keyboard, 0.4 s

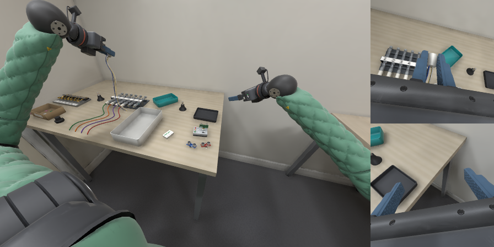R 288 281 609, -32 51 79, 88 -14 45, 110. L -344 90 641, 24 51 82, 96 0 -28, 17. Camera 427, 0 61 79, 100 0 0

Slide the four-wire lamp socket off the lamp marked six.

L> d4 w3 x17
